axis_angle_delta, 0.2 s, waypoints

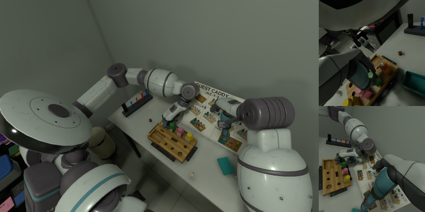R 605 -376 1109, 0 7 -100, 74 68 5, 119, tips 21 -14 152, 30 130 154, 6 130 155. L 591 -120 901, -1 0 -100, 94 -35 -1, 17, tips 22 -40 152, 34 -75 153, 9 -79 154. Camera 221 -454 1634, 45 50 -74, 63 -76 -13

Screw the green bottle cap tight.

right position: 0.7 1.1 0.6; rotation: -0.83 -0.56 -0.08 0.5; thumb: 0.0 0.0 0.0; index: 0.0 0.0 0.0
left position: -0.1 0.0 0.1; rotation: -0.09 -0.16 -0.98 0.5; gripper: 0.2; thumb: -0.8 -1.6 -0.6; index: -0.1 0.3 -0.1; middle: 0.0 0.9 -0.4
